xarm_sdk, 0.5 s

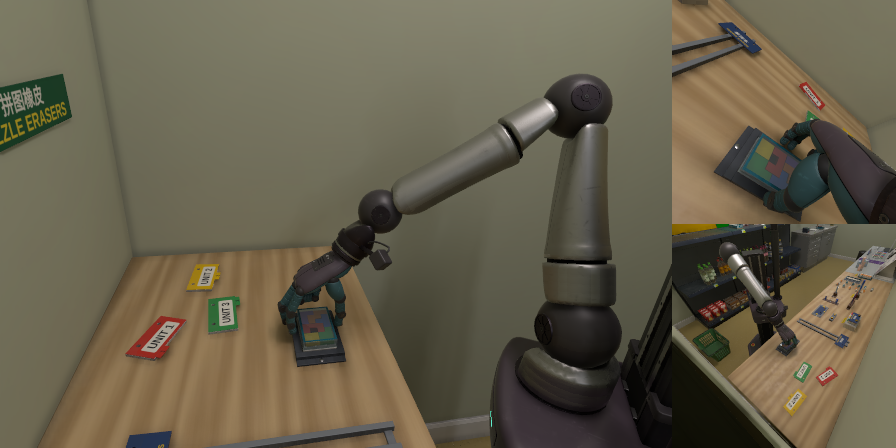R 479 60 33, -1 0 -100, 83 56 -1, 70, tips 14 4 125, 24 89 126, 6 89 125, -10 40 64, -22 39 59. Base. Camera 227 640 512, 32 -85 -41, -93 -37 4
arm.set_servo_cartesian([478.9, 60.0, 33.2, -179.7, -0.3, 123.7])
arm.set_gripper_position(619)
arm.move_thumb(14.5, 4.1, 124.6)
arm.move_index(23.7, 89.3, 125.5)
arm.move_middle(6.5, 88.8, 125.2)
arm.move_ring(-9.8, 40.1, 63.9)
arm.move_little(-21.5, 39.2, 59.3)
base.move(0.0, 0.0, 0.0)

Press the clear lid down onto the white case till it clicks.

arm.set_servo_cartesian([477.3, 59.5, 48.6, -179.8, 0.0, 123.7])
arm.set_gripper_position(620)
arm.move_thumb(14.6, 4.3, 124.6)
arm.move_index(23.6, 90.0, 125.5)
arm.move_middle(6.4, 89.6, 125.0)
arm.move_ring(-9.8, 40.1, 65.9)
arm.move_little(-21.3, 39.6, 59.0)
base.move(-0.2, -0.1, 0.0)
